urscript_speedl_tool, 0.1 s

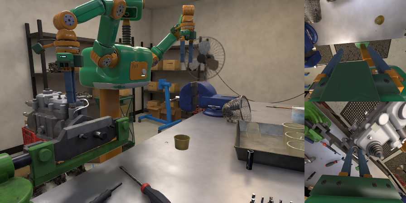R -252 103 590, 0 100 0, -10 0 100, 16. L 171 -27 974, 0 100 -1, -58 0 -82, 80. Camera 340, 0 18 98, 100 0 0

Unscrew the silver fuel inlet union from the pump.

speedl(in_tool([0.001, -0.003, -0.028, 0.00, 0.00, 0.00]), a=5) # right
rq_move(174) # right
speedl(in_tool([0.006, 0.001, 0.002, 0.00, 0.00, 0.00]), a=5) # left
rq_move(0) # left
